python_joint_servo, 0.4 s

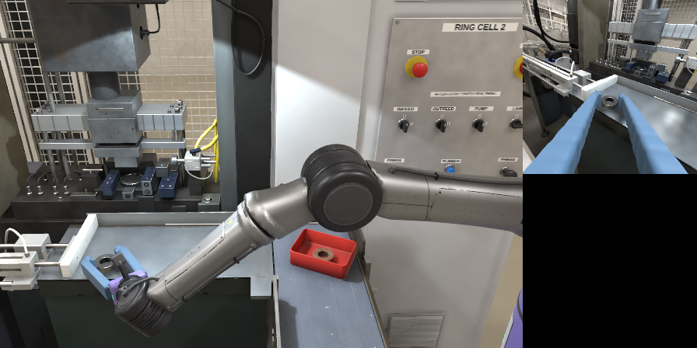R joints -50 74 56 -89 57 123, 995 601 39, 90 -24 -37, -25 -97 2, 57. Torso joints 207. Camera 13 1017 833, 61 -63 -47, -72 -69 0
arm.servo_j([-0.865, 1.293, 0.981, -1.545, 0.996, 2.154])
arm.gripper.move(0.057)
torso.move(0.207)

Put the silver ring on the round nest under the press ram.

arm.servo_j([-0.834, 1.217, 1.019, -1.570, 1.000, 2.023])
arm.gripper.move(0.047)
